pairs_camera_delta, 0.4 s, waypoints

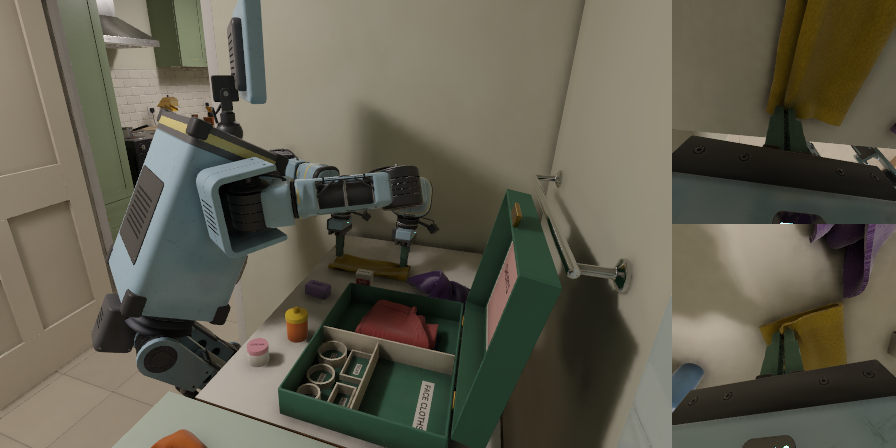R 217 126 1235, -6 97 25, -36 21 -91, 4. L 12 96 1309, -4 97 24, -34 21 -91, 4. Base. Camera 1389, 0 -93 -36

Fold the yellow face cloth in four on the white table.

R: position x=+1 y=+1 z=+2 rotation rx=-0.3 ry=+0.0 rz=+0.1 grip=+2 | L: position x=+0 y=+1 z=+2 rotation rx=-0.3 ry=-0.2 rz=+0.1 grip=+2 | base forward=+0 left=+0 turn_left=+0.0
